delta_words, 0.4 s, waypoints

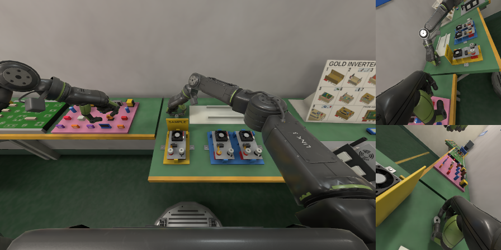R -61 491 475, 0 100 0, -100 0 0, 6, tips 18 31 107, 18 61 108, 7 44 69, -10 40 61, -21 40 55. L -302 346 321, 0 100 0, -82 0 -57, 15, tips 17 -26 106, 17 -68 108, 6 -44 74, -10 -40 66, -21 -39 60. Base. Head 0 50. Camera 495, 0 77 64, 100 0 0

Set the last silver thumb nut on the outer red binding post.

R up 21 tipaway 0 close 6t500506497i502491496m500500497r500501497l500501497 L right 0 open 1t500500500i500500500m500500500r500500500l501500500 B500500500
